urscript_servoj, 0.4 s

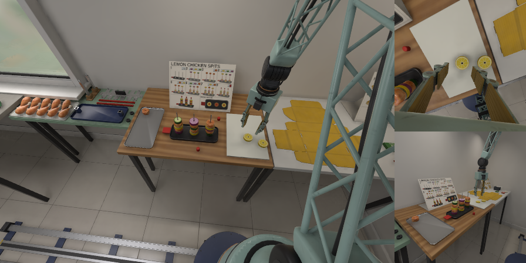R joints 2 37 123 3 20 28, 658 -13 115, 0 2 -100, -53 -85 -1, 70. Torso joints 163. Camera 56 218 786, 62 7 -78, 11 -99 0
servoj([0.0308, 0.6491, 2.1481, 0.0523, 0.3488, 0.4839])
rq_move(154)
set_torso([0.163])

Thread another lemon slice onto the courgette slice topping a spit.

servoj([0.0327, 0.6909, 2.1577, 0.0076, 0.2920, 0.5214])
